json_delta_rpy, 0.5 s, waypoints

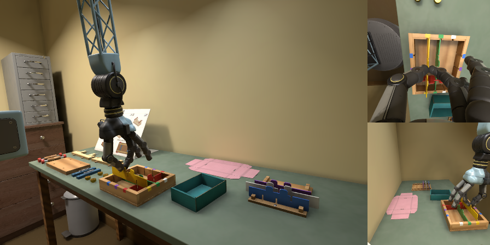R 482 26 898, 11 3 -99, 99 -9 11, 0, tips 0 -12 175, 30 94 176, 0 9 178, -30 95 176. Base. Camera 47 -538 1122, 82 56 -13, 55 -83 -5

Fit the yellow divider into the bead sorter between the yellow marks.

{"arm": {"position": {"x": -0.5, "y": -0.8, "z": -7.7}, "rotation": {"roll": -2.8, "pitch": 0.3, "yaw": 0.1}, "thumb": {"thumb_x": 0.0, "thumb_y": 12.0, "thumb_z": -5.9}, "index": {"index_x": 0.0, "index_y": -0.1, "index_z": 0.1}, "middle": {"middle_x": 0.0, "middle_y": -20.9, "middle_z": -10.9}, "ring": {"ring_x": 0.0, "ring_y": -0.4, "ring_z": 0.2}}, "base": {"forward": 0.1, "left": 0.0, "turn_left": 0.0}}
